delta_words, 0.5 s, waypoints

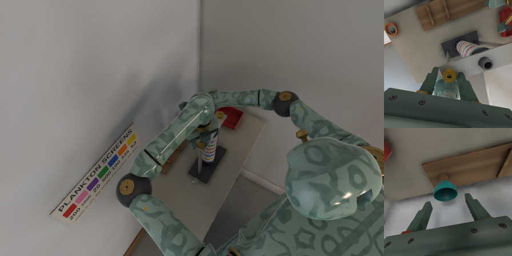R -19 956 711, -45 85 27, -52 0 -86, 72. L 19 760 437, 0 100 1, 90 -1 44, 42. Base. Camera 1051, -1 83 55, 100 1 0

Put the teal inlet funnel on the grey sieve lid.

R right 0 L right 2 up 13 away 1 ccw 37 B500500500
